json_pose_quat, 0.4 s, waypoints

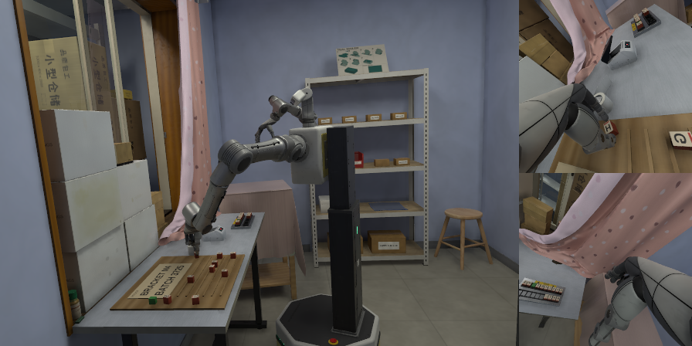R 407 -240 484, 0 0 -100, 100 0 0, 104, tips 9 -10 133, 25 112 135, 7 113 135, -11 113 131. L 459 502 41, 0 0 -100, -74 67 0, 16, tips 15 -28 134, 17 -73 135, 7 -47 80, -11 -44 71. Base. Camera -474 1725 598, 43 -89 -14, -90 -42 -7
{"right": {"position": [0.407, -0.240, 0.484], "rotation": [0.000, -0.707, -0.707, 0.001], "gripper": 0.104, "thumb": [0.009, -0.010, 0.133], "index": [0.025, 0.112, 0.135], "middle": [0.007, 0.113, 0.135], "ring": [-0.011, 0.113, 0.131]}, "left": {"position": [0.459, 0.502, 0.041], "rotation": [0.000, 0.403, -0.915, 0.001], "gripper": 0.016, "thumb": [0.015, -0.028, 0.134], "index": [0.017, -0.073, 0.135], "middle": [0.007, -0.047, 0.080], "ring": [-0.011, -0.044, 0.071]}, "base": [0.000, 0.000, 0.000]}

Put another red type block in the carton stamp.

{"left": {"position": [0.459, 0.503, 0.034], "rotation": [-0.002, 0.406, -0.914, -0.001], "gripper": 0.015, "index": [0.016, -0.073, 0.135], "middle": [0.006, -0.046, 0.079], "ring": [-0.011, -0.043, 0.070]}}
